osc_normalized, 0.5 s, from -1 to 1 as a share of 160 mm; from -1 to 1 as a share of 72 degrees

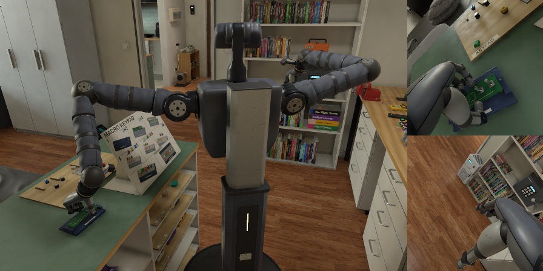R 460 -401 290, 0 0 -100, 100 0 0, 96, tips 15 -12 123, 21 106 124, 4 106 125, -13 107 122, -28 104 102. L -81 594 21, 0 -2 -100, -52 -85 2, 20, tips 18 -22 107, 18 -69 108, 6 -45 63, -10 -43 56, -22 -42 51. Base. Camera -983 264 714, 90 -12 -41, -14 -99 -2

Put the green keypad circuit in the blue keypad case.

[0.000, 0.000, 0.000, 0.000, 0.000, 0.000, -1.00, 0.000, 0.000, 0.000, 0.000, 0.000, 0.000, 0.000, 0.000, 0.000, 0.000, 0.000, 0.000, 0.000, 0.000, 0.000, -0.002, 0.000, -0.060, 0.000, 0.000, 0.000, 0.89, 0.000, 0.000, 0.000, 0.000, 0.000, 0.000, 0.000, 0.000, 0.000, 0.000, 0.000, 0.000, 0.000, 0.000, 0.000, 0.000, 0.000, 0.000]
